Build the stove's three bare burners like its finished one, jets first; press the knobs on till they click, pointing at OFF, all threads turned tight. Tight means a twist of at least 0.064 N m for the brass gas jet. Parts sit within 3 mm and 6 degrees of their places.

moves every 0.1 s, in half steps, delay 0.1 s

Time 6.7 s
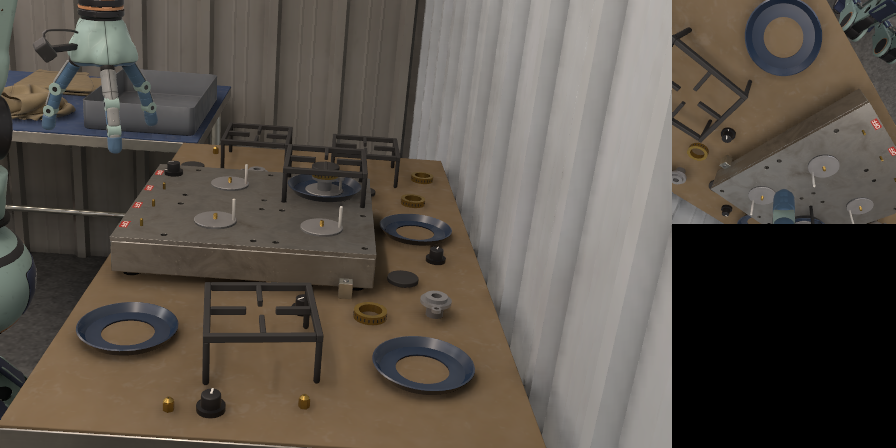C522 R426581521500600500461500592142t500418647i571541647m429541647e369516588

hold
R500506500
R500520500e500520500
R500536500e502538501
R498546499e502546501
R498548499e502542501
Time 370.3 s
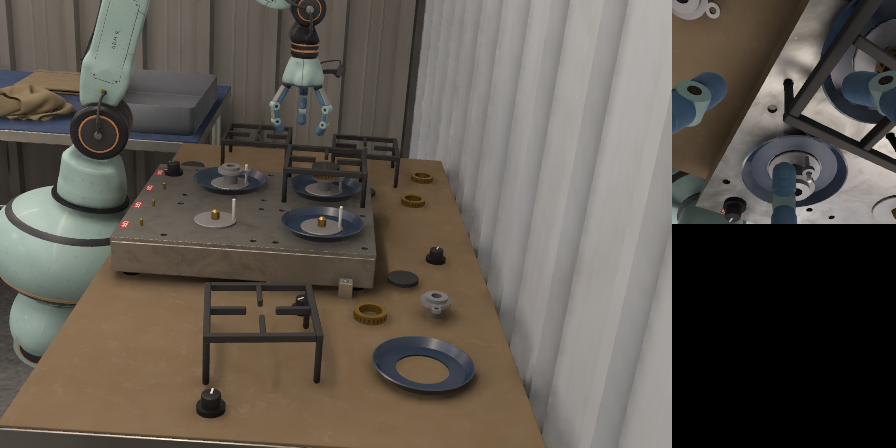C522 R488617677500600500498500400079t500452646i542524647m459524646e406530665

B500534500
B500532500
B500530500
B500528500
B500525500
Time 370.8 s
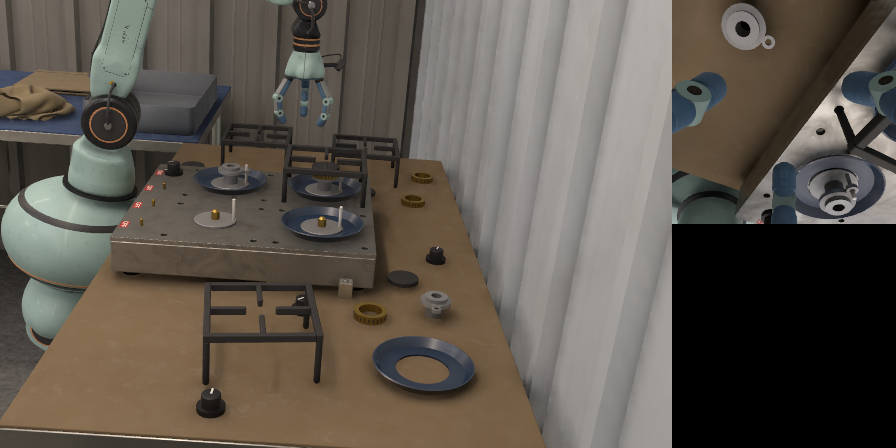C522 R489617697500600500498500400079t500452646i542524647m459524646e406530684

B500522500
B500518500
B500514500
B500510500
B500507500
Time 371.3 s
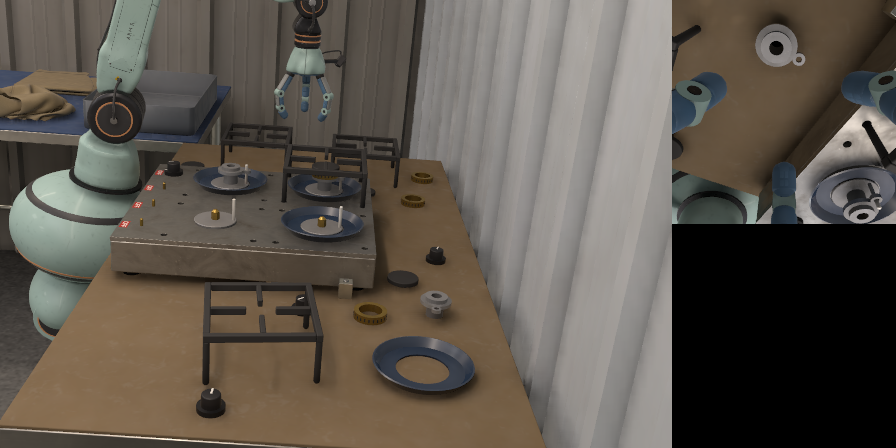C522 R489617708500600500498500400079t500452646i542524647m459524646e406530695

hold
hold
hold
hold
hold
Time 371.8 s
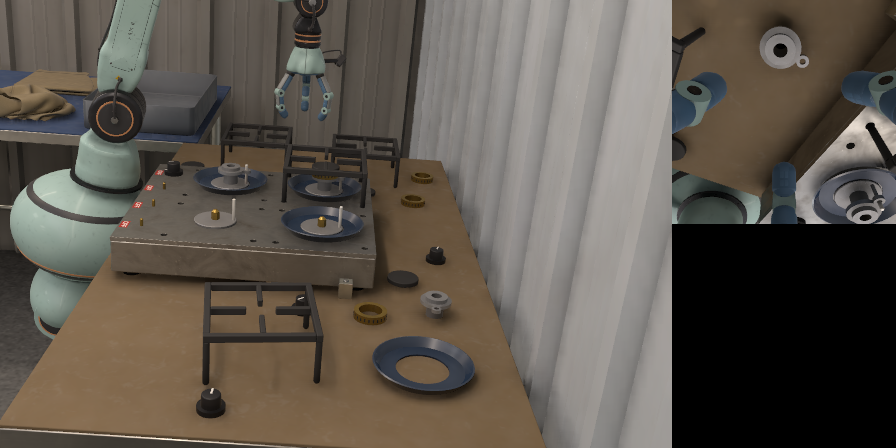C522 R489617709500600500498500400079t500452646i542524647m459524646e406530697

R498506503
R496516507
R497540505
R499566502
R500584500
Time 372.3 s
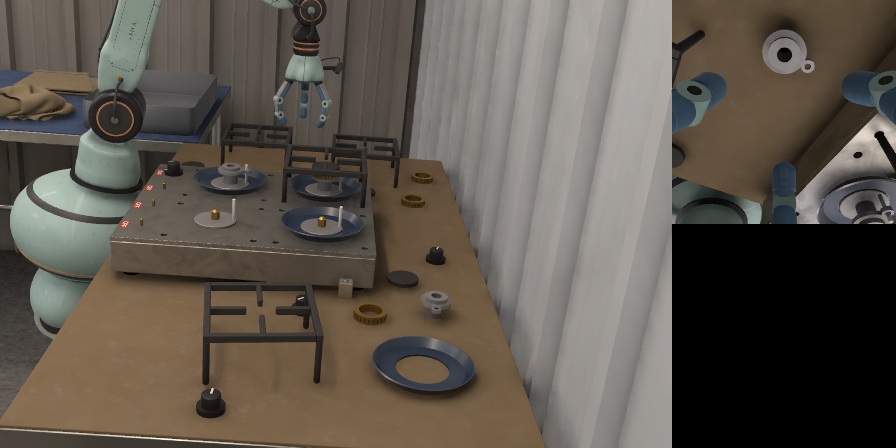C522 R488624710500600500498500400079t500452646i542524647m459524646e407530697

R500590500
R500586500
R500574500
R500552500
R500526500
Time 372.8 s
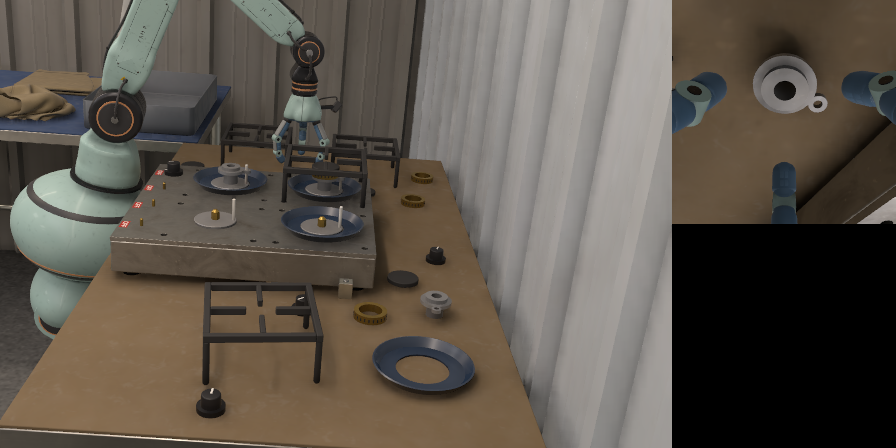C522 R488646710500600500498500400079t500452646i542524647m459524646e417534699

R498510499
hold
hold
hold
R502516501t500505500i496498500m504497500
R504534500
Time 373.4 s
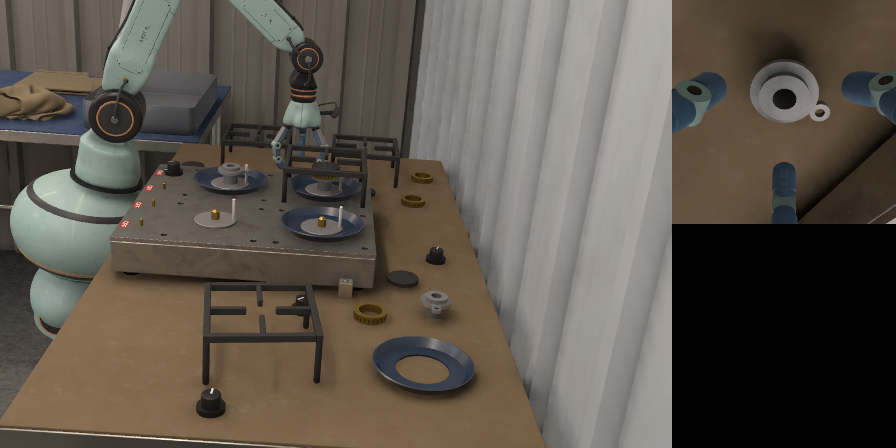C522 R488648710500600500498500400079t500452646i542524647m459524646e418534699

R504538500t500505500i496498500m504497500
R500536500t500505500i496498500m504498500
R498526499t500505500i496498500m504498500
R500516500t500505500i496498500m504498500
Rt500505500i496497500m504498500
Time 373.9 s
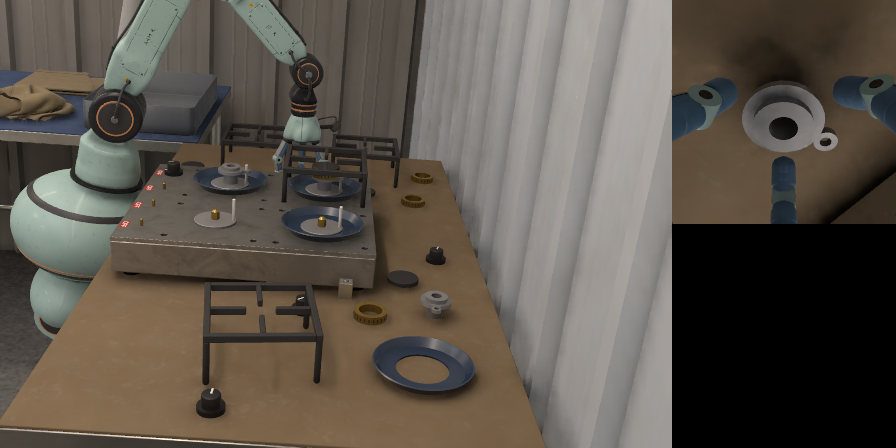C522 R488657710500600500498500400066t500460646i536521647m464520647e424537700

R500502500t500505500i496497500m504498500
Rt500505500i496497500m504498500
Rt500505500i495498500m504498500
Rt500505500i495498500m504498500
Rt500499500i496498500m504498500
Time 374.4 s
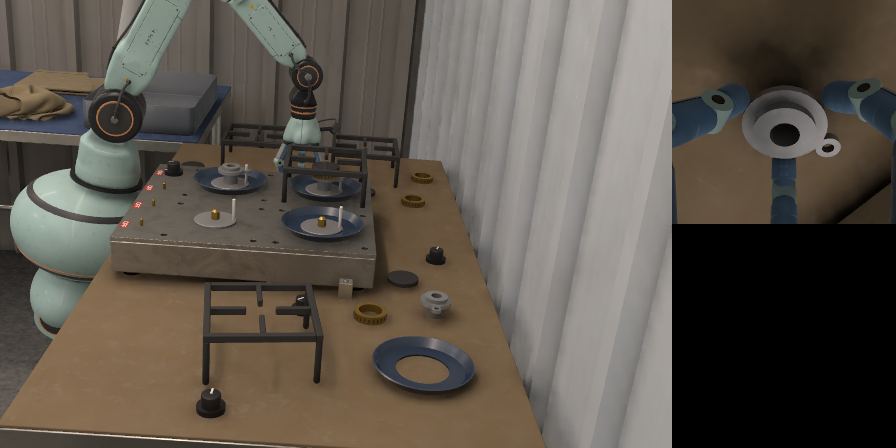C522 R488658710500600500498500400052t500468647i530517647m470517647e425537700

Rt500499500i496497500m499500500
Rt500505498i495497498m506496498
Rt500512497i488493496m512493496
Rt500515495i483491493m518490493
Rt500513496m518490493
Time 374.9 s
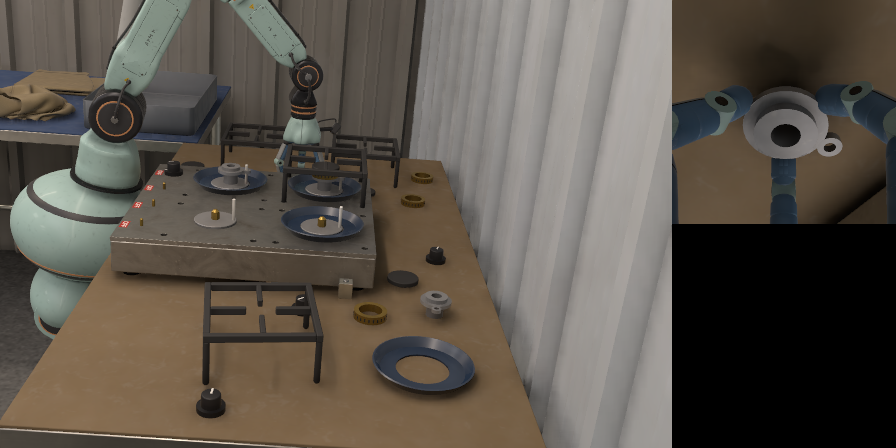C522 R488658710500600500498500400046t500470646i527515646m471517647e425537700

hold
R500496500
R500486500
R500468500
R500436500
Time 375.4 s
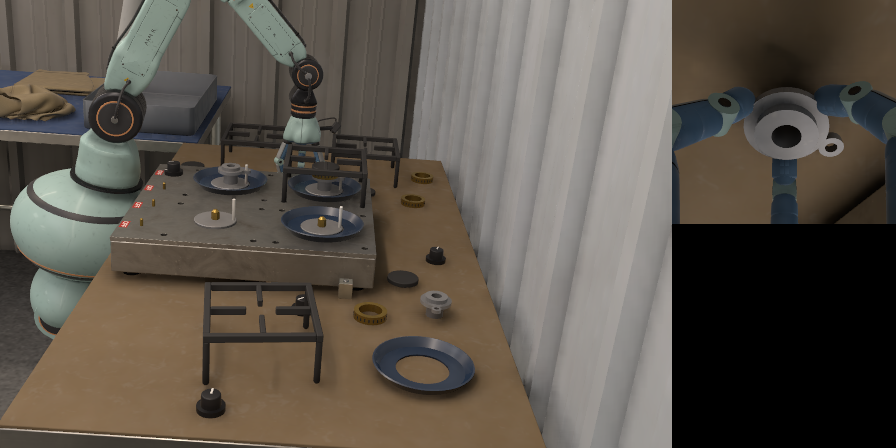C522 R488657710500600500498500400045t500471646i526514646m472517646e424537700

R501406494500498500500
R502392471500490500500
R505392446502478501500
R513394411501464503500i483493493
R518396382499452502500
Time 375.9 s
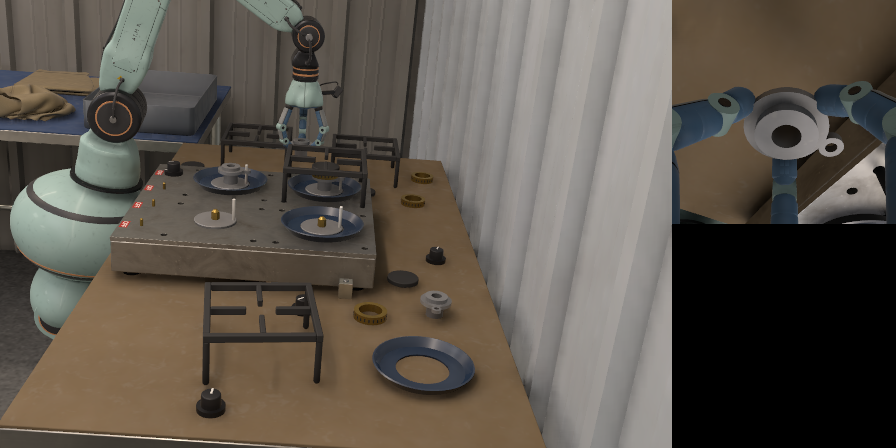C522 R489633704501600501507500400045t500471646i526514646m472517646e411532697

R519418368498448499500
R519440364498444499500
R520468362497444501500
R521492360497444501500
R521502360497444501500
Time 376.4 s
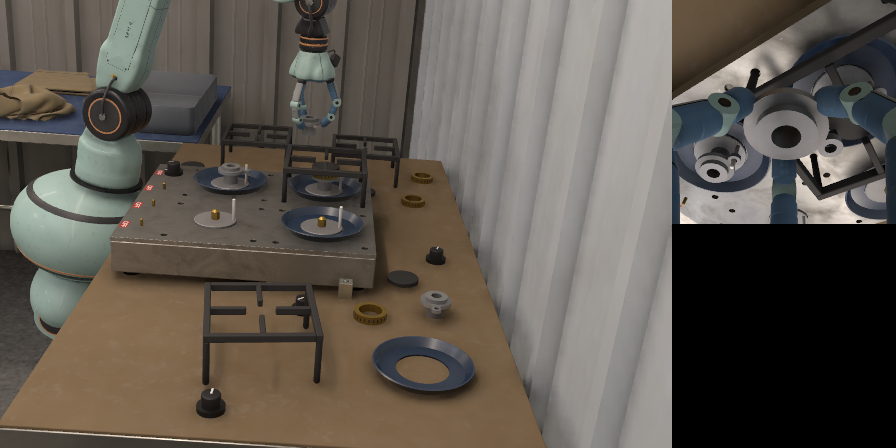C522 R494612669501600501553500415045t500471646i526515646m471517646e412532693

R519504359497444501500
R518504361497444501500
R520504362497444498500
R521506360497444498500
R518510366497446501500i484494494
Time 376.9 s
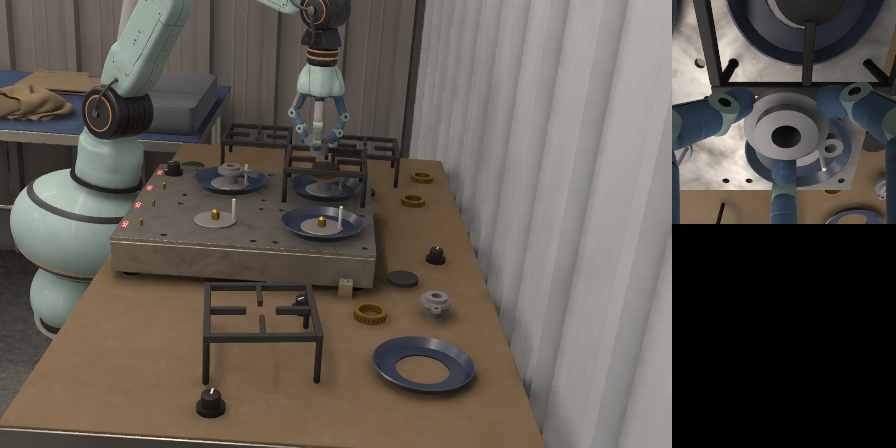C522 R499612631500600501589500454045t500471646i526515646m471517646e427540679

R516530378497452501500
R514550402498460499500
R509564439498474499500
R505568471498490499500
R500552491498496499500
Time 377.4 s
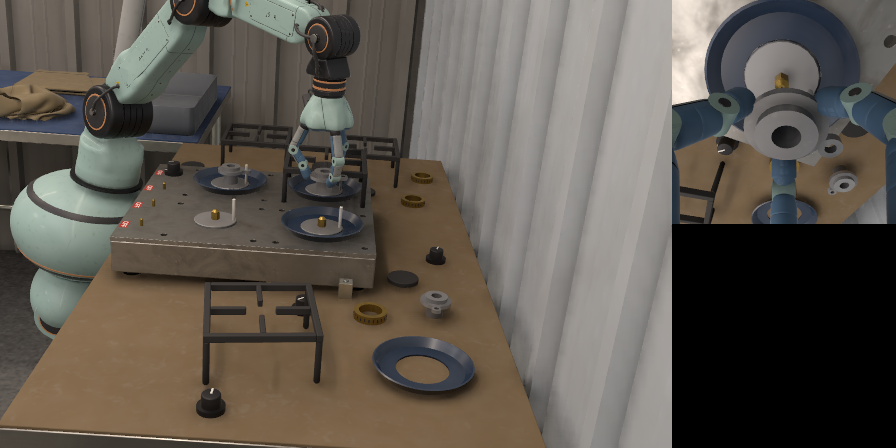C522 R502622603500600500600500493045t500471646i526515646m471517646e438553661

R499530497
R500512500
hold
hold
Rm518491493
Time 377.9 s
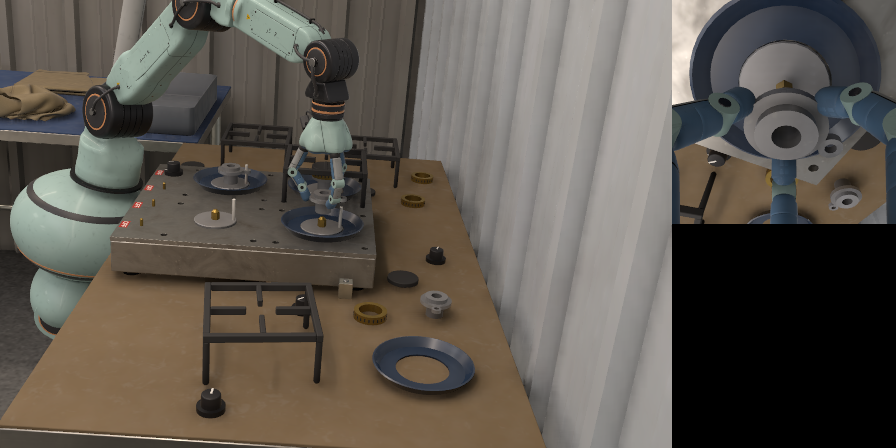C522 R502630601500600500600500495045t500471646i526515646m471517646e439554660

hold
R500504500498500499500
R500508500497500501500
R498510499
R498510499500498500500
R498510499
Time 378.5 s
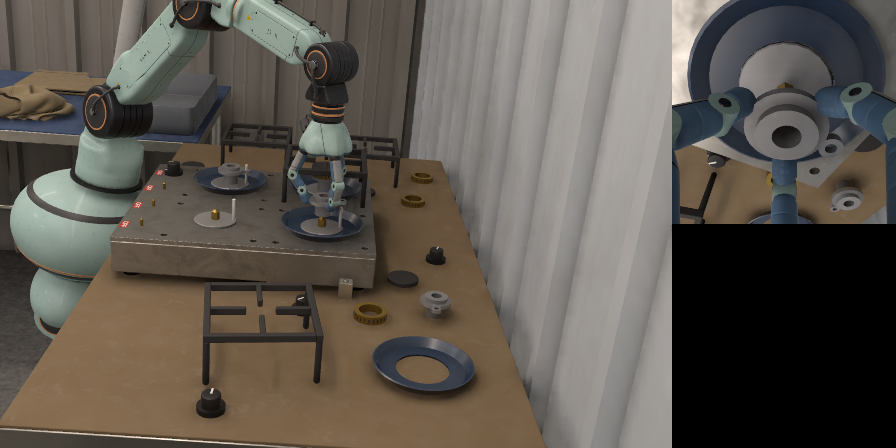C522 R502631601500600498600500495045t500471646i526515646m471517646e439554660

R500508500
R500508500
R500510500
R500510500
R500510500
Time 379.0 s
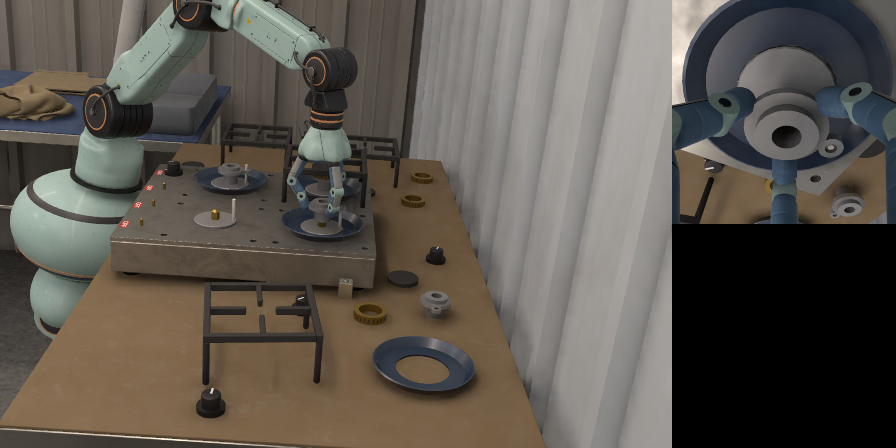C522 R502634601500600499600500495045t500471646i526515646m471517646e439555660

R500508500
R500508500i483495494m518491493
R500510500
R500508500
R500504500
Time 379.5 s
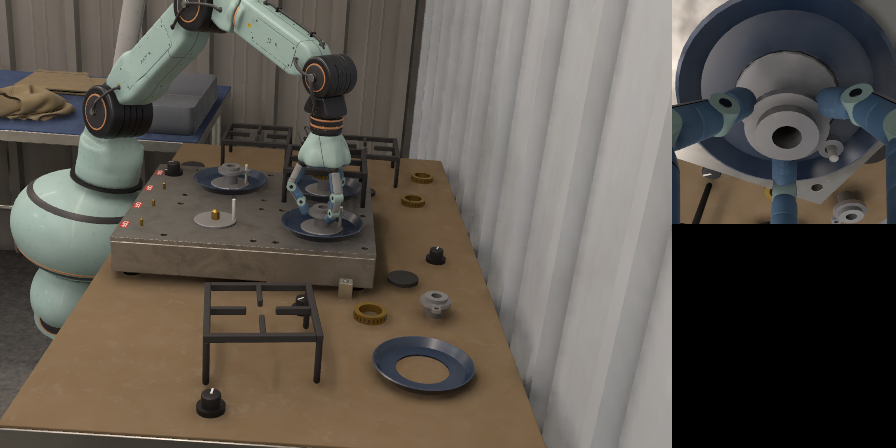C522 R502637601500600499600500495045t500472646i525516646m471517646e439555660

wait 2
Rt500506498i492497497m510495497
Rt500499500i500499500m501500500
Rt500498500i502501500m498501500
Rt500496500i503502500m497502500
Rt500488500i509505500m491505500
hold
Rm497501500
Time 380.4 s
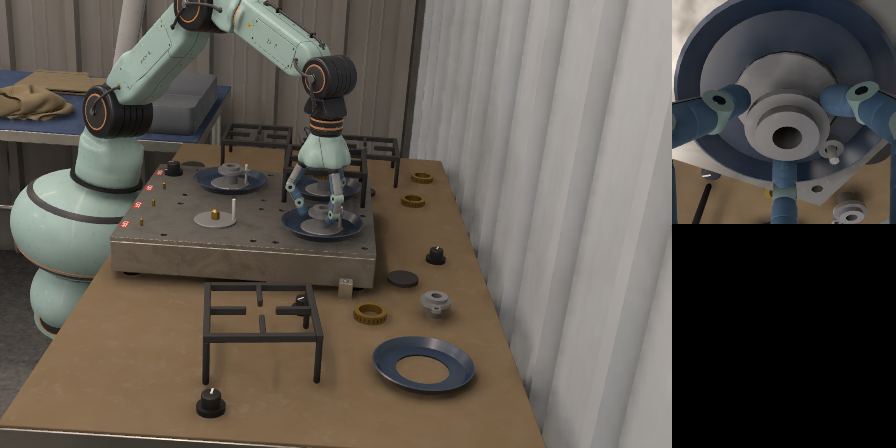C522 R502637601500600499600500495056t500466646i530519646m467520647e439555660

Ri503501500
hold
hold
R500490500t500493500i507503500m494503500
R501472503
R505444512
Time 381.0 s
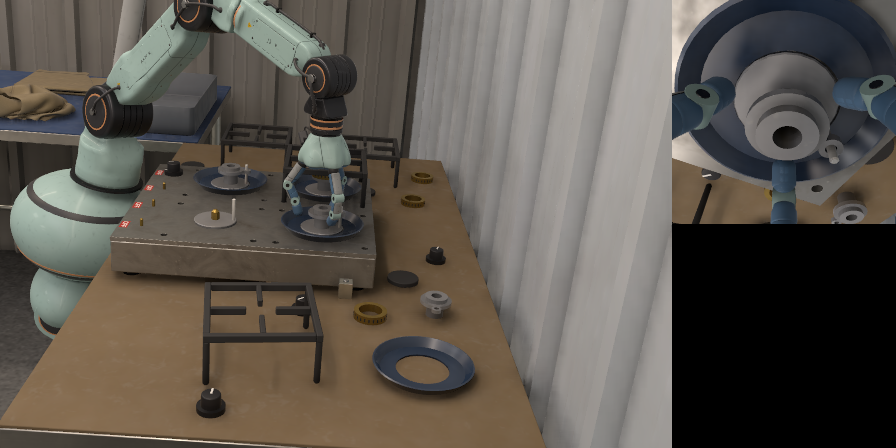C522 R502636601500600499600500495071t500457646i537522646m462522647e439555660

R513420526i502501500m498501500
R529422551
R544438577
R554466597
R558488608
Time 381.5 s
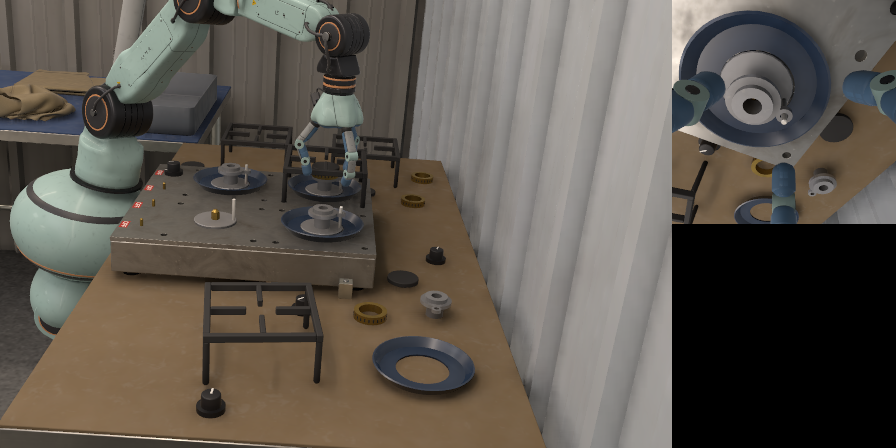C522 R508619612501600498600499495081t500451646i542524646m458524647e439552666

R561500612502500501500
R562502610
R561500608
R560500609
R561504612
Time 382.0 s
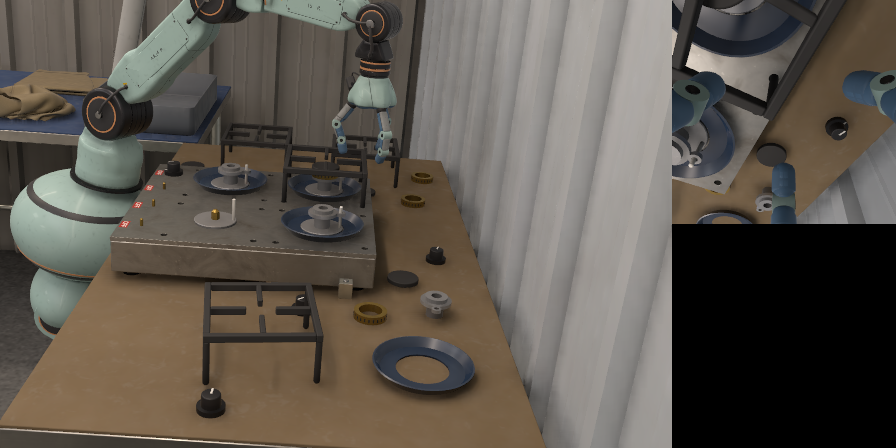C522 R525617642500600498600500495081t500451646i542524646m458524647e445553677

R561514612503500499500
R562532610
R562552610
R562570610
R559580607
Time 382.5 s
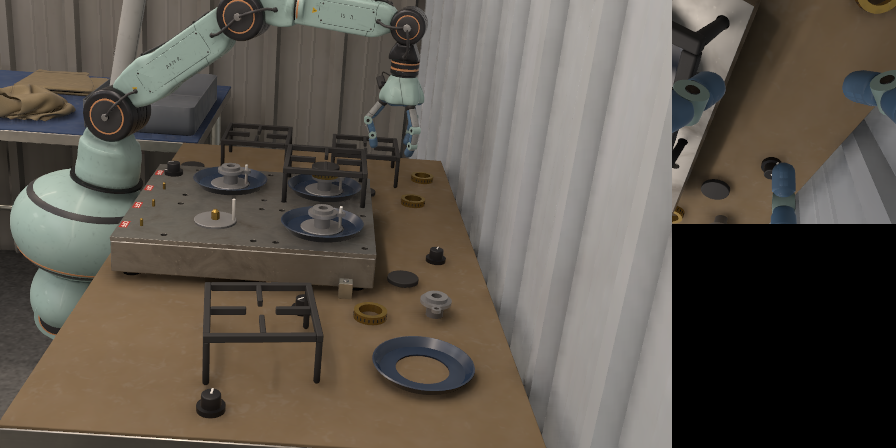C522 R543624673499600499600500495081t500451646i542524646m458524647e457563687

R554586597
R545584580
R530578553
R517566528
R507544508
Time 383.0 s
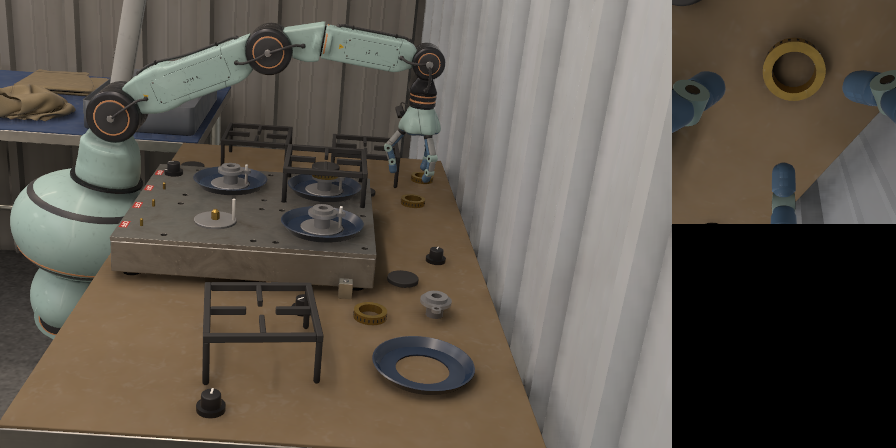C522 R556646697499600499600501495081t500451646i542524646m458524647e469581697

R502520501
R500508500
hold
R501500498
hold
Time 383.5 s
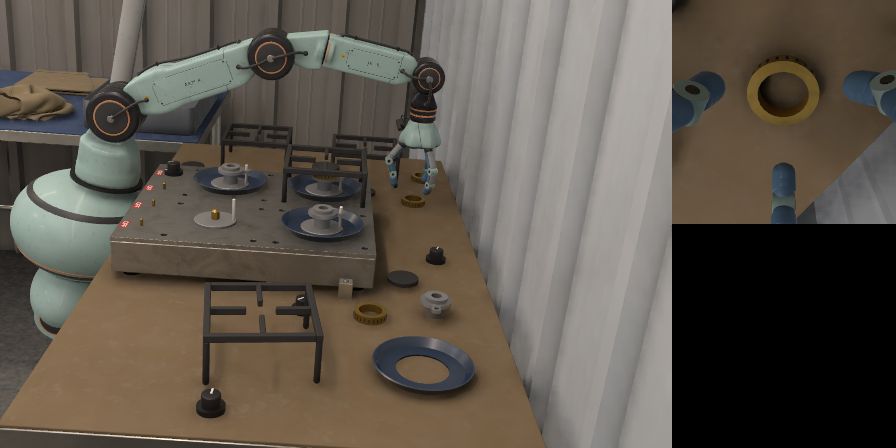C522 R557653698500600500600500495081t500451646i542524646m458524647e470583698

R500502500t500505500i495498500m504498500
R500518500
R500534500t500505500i496498500m504498500
R500538500t500505500i496497500m504498500
R500536500t500505500i496497500m504498500
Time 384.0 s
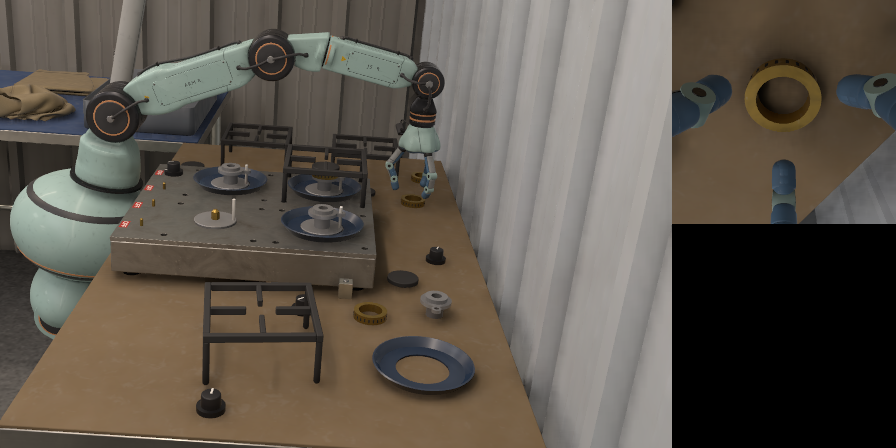C522 R557656698500600500600500495073t500456646i538522646m461522647e470584698

R500526500t500504500i496497500m505497500
R500516500t500504500i496498500m505497500
Rt500504500i496498500m505497500
Rt500504500i496498500m505497500
Rt500504500i496498500m505497500
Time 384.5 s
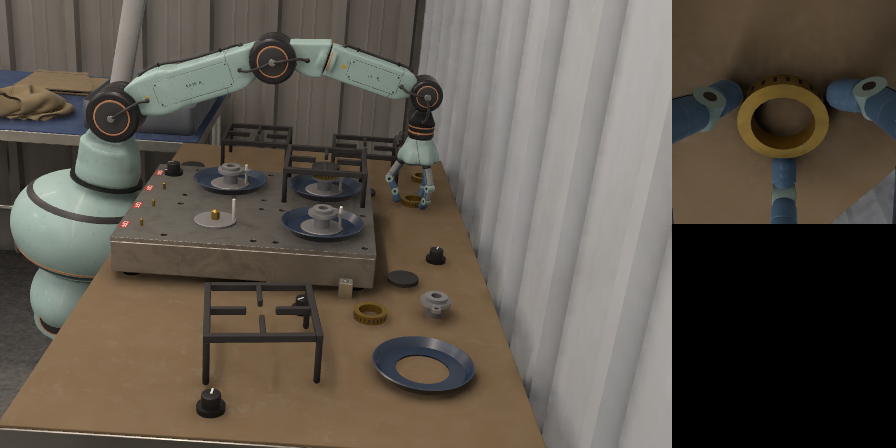C522 R557662698500600500600500495059t500463646i533519647m467519647e471585698

Rt500499500i496498500m505497500
Rt500499500i496498500m501500500
Rt500505499i495497498m506496498
Rt500511497i488493496m513493495
Rt500515496i483490494m518490493
R500500500t500513496
Ri484491494
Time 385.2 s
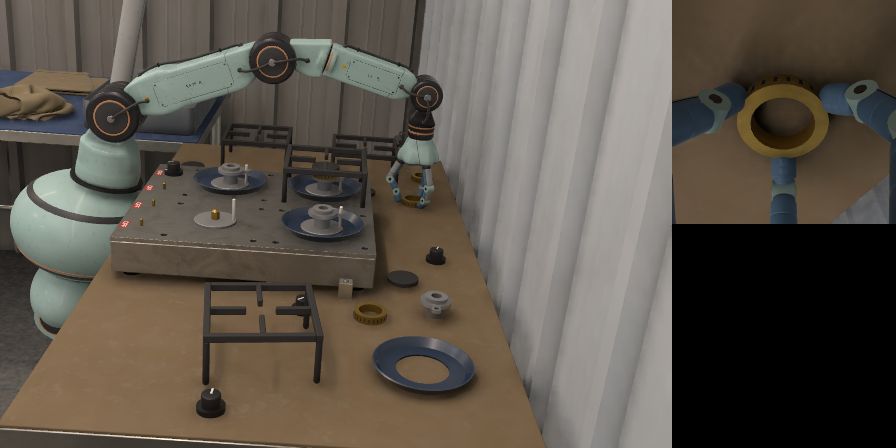C522 R557662698500600500600500495050t500466646i528516646m471516646e471585698

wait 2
R500488500
R497470496
R488438480
R478410458
R462396428
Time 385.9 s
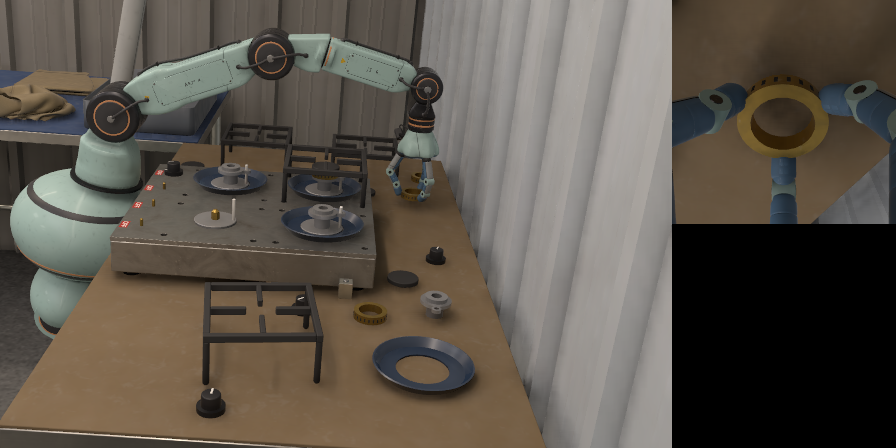C522 R556656696500600500600500495050t500466646i528516646m471516646e469582697

R447396406
R440394391
R438398385
R437410384499498502500
R438428385
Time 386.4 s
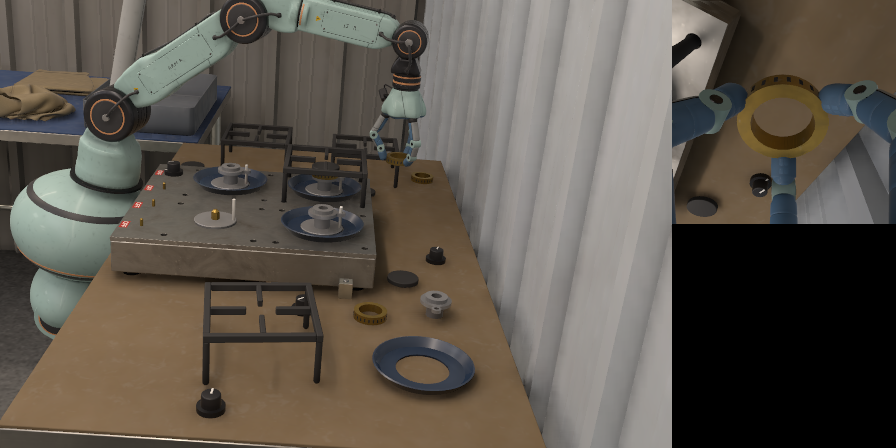C522 R542627670501600500600499495050t500466646i528516646m471516646e456562686

R438458385499498502500
R438484382
R437498384
R438500385499498502500
R440500386
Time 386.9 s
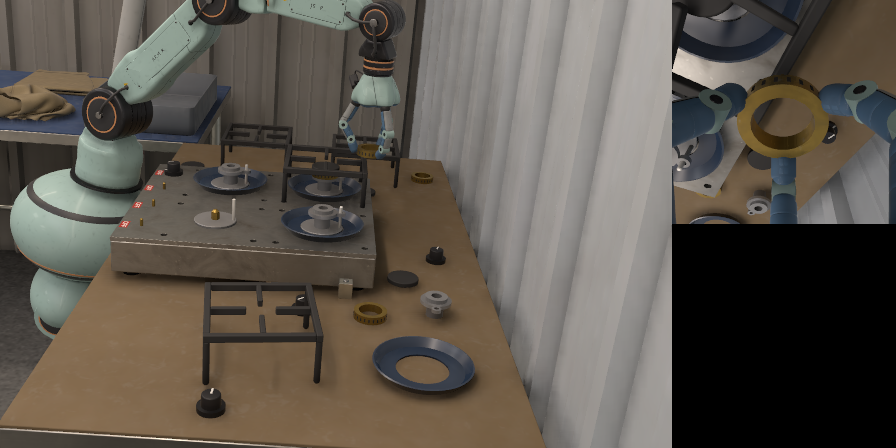C522 R524617638500600500600500497050t500466646i528516646m471516646e445553675

R438502385
R439512388498498499500m518492494
R445524398
R459542422
R472552448499500502500
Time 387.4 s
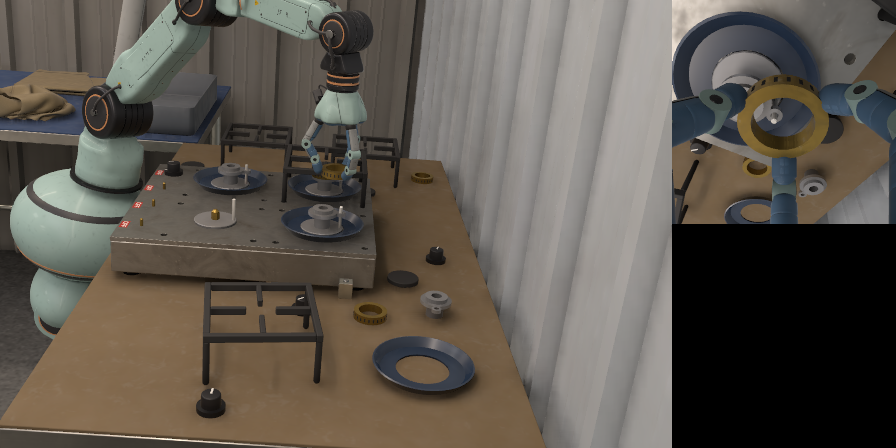C522 R507620608501600500600499499050t500466646i528516646m472517646e439553663

R487542474
R496524491
R500510500
hold
hold
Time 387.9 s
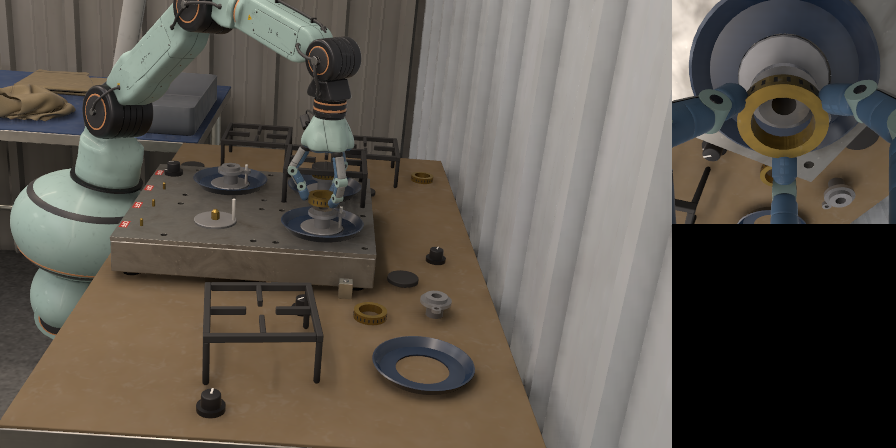C522 R503629601500600500600500499050t500466646i528516646m472517646e439555659

R500498500
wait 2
R502504505487500499500
R501510510475500500500t500513496i483492494
R499510511481500501500
R500512504
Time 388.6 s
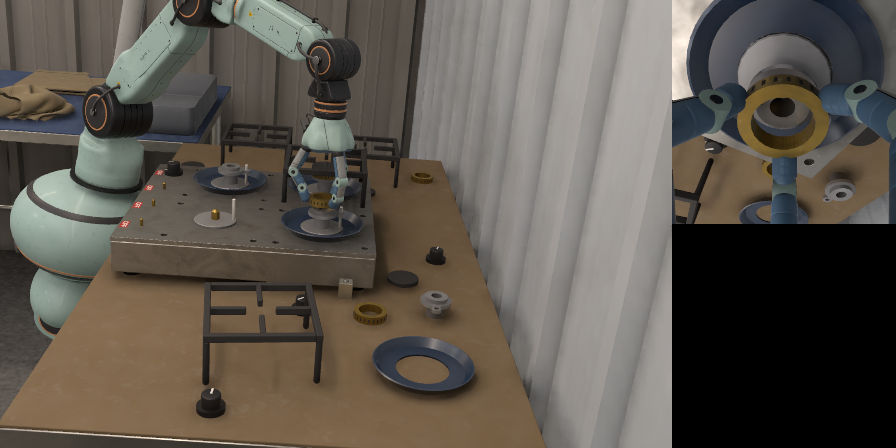C522 R503630601500600490600500499050t500466646i528516646m472517646e438552663

R500510496
R499504493
R499498493
R501498494502500501500
R501502494509500500500
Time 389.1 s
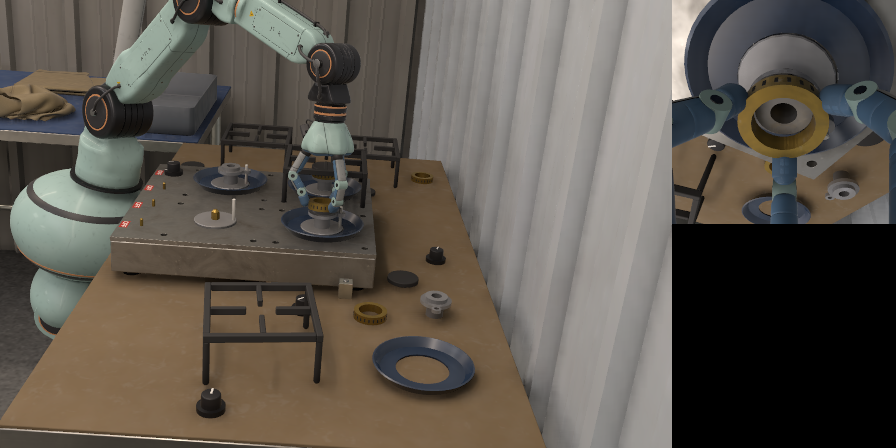C522 R503632601500599488600500499050t500466646i528517646m472517647e438552664

R500504496514500499500
R499504497514500499500
R498506499513500501500
R499504502
R499504502503500499500
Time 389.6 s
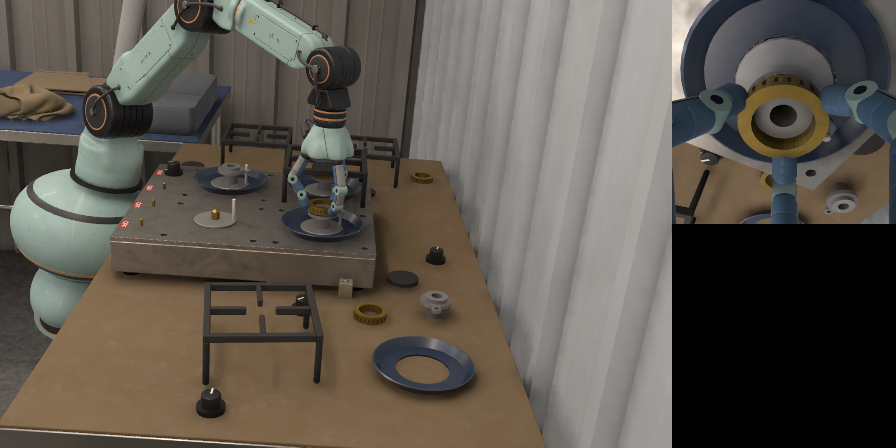C522 R503633600500600499600500499050t500466646i528517646m472517647e440556659

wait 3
Rt500506498i491496497m509495497
Rt500501500i499500500m501500500
Rt500498500i502501500m498501500
Rt500496500i503502500m497502500
Rt500491500i508504500m492505500
hold
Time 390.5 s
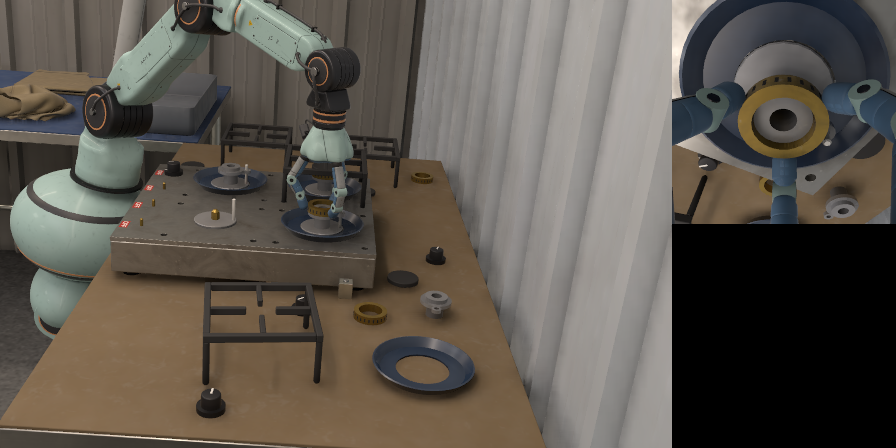C522 R503634601500600500600500499054t500464646i530518647m470518647e440556659

Rt500496500m495502500
Ri502501500
hold
hold
R502488501t500491500i508504500m492505500
R501472503500498500500
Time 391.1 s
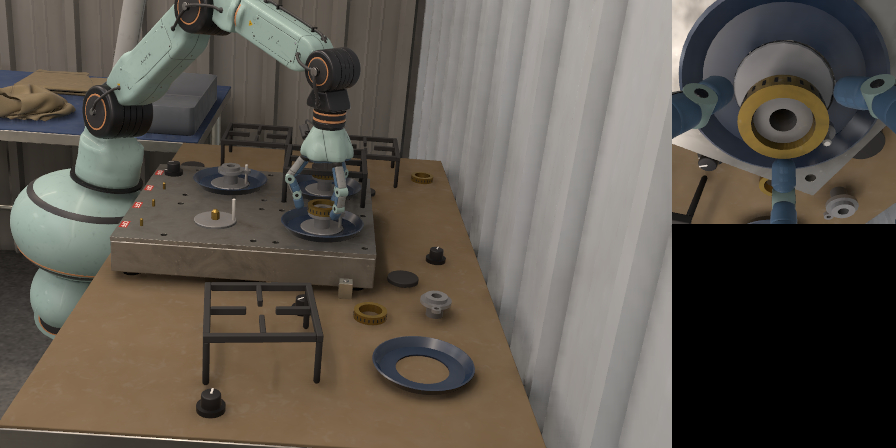C522 R503634601500600500600500499070t500457646i537522647m463521647e440556659

R505444512500490500500
R512422527500478500500i503502500
R526428556499456497500
R538452583498432495500
R547476604498416495500
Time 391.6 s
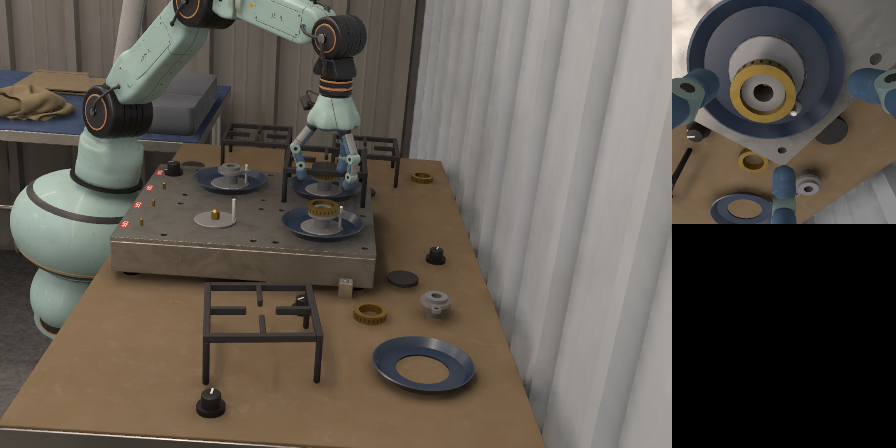C522 R506619607501600499598499518088t500448646i545526647m455526647e439553663

R552492616496408495500
R553500617496406495500
R553500614496408495500
R553500614494406494500
R553500617492406493500
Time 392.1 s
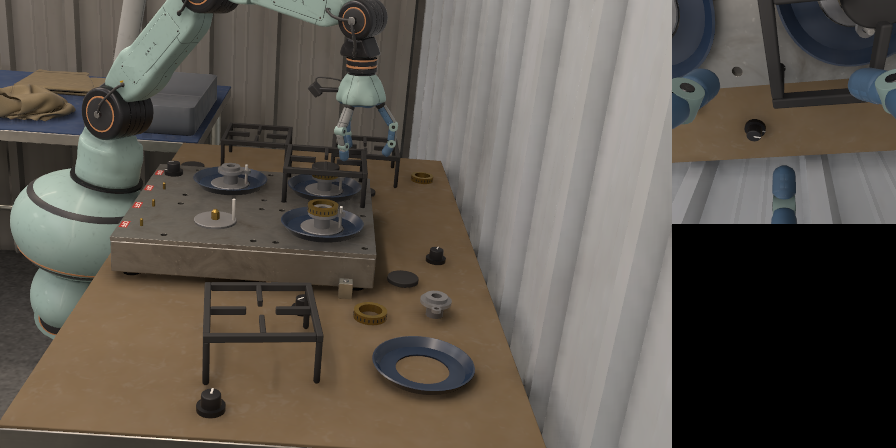C522 R521616638506600498551498586088t500448646i545526647m455526647e439548677

R553500617492406493500
R553500617491406495500
R553500617490406494500
R553502617488406493500
R553504617487408495500
